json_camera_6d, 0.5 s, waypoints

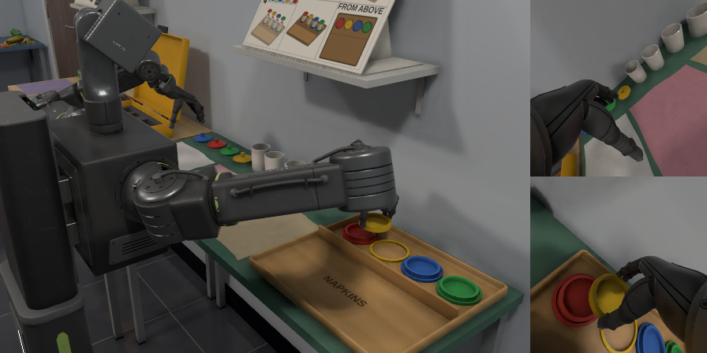R 260 99 1196, 0 91 41, 81 -24 53, 69, tips 12 -2 105, 20 80 106, 5 80 105, -8 36 47, -18 35 43. L -229 -159 1491, 0 91 41, -81 24 -53, 81, tips 13 10 103, 18 -89 104, 3 -90 105, -11 -90 102, -24 -88 86. Base. Camera 645, 0 -91 -41
{"right": {"position": [0.260, 0.099, 1.196], "rotation": [-0.582, -0.331, 0.743, 0.813, -0.241, 0.530], "gripper": 0.069, "thumb": [0.012, -0.002, 0.105], "index": [0.020, 0.080, 0.106], "middle": [0.005, 0.080, 0.105], "ring": [-0.008, 0.036, 0.047], "little": [-0.018, 0.035, 0.043]}, "left": {"position": [-0.229, -0.159, 1.491], "rotation": [0.580, 0.329, -0.745, -0.815, 0.238, -0.529], "gripper": 0.081, "thumb": [0.013, 0.010, 0.103], "index": [0.018, -0.089, 0.104], "middle": [0.003, -0.090, 0.105], "ring": [-0.011, -0.090, 0.102], "little": [-0.024, -0.088, 0.086]}, "base": [0.000, 0.000, 0.000]}

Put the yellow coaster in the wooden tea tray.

{"right": {"position": [0.285, 0.133, 1.154], "rotation": [-0.581, -0.330, 0.744, 0.814, -0.237, 0.530], "gripper": 0.054, "thumb": [0.013, 0.010, 0.106], "index": [0.020, 0.075, 0.107], "middle": [0.005, 0.073, 0.105], "ring": [-0.008, 0.036, 0.047], "little": [-0.018, 0.035, 0.043]}, "left": {"position": [-0.229, -0.160, 1.490], "rotation": [0.580, 0.331, -0.744, -0.815, 0.238, -0.529], "gripper": 0.081, "thumb": [0.013, 0.010, 0.103], "index": [0.018, -0.089, 0.104], "middle": [0.003, -0.090, 0.105], "ring": [-0.011, -0.090, 0.102], "little": [-0.024, -0.088, 0.086]}, "base": [0.000, 0.000, 0.000]}
